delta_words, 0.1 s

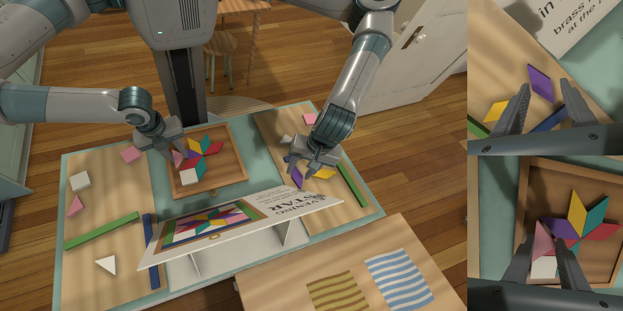R -150 642 369, 20 98 7, 93 -22 30, 35. L 249 644 320, -1 100 1, -95 -1 30, 50. Base. Camera 701, 5 86 51, 100 -5 0

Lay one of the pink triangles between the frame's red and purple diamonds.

R right 3 down 4 away 3 tipright 1 close 35 L right 8 down 4 near 3 tipnear 1 ccw 1 B500500500
